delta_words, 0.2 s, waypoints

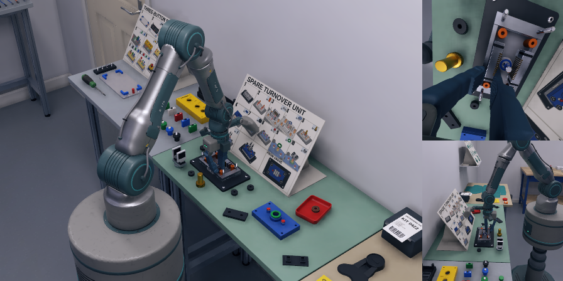R 2 1316 1666, 0 100 -1, 82 0 57, 15. Base. Camera 2218, -1 58 81, 100 2 0

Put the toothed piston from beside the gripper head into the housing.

R right 1 down 4 away 1 tipaway 0 close 15 B500500500
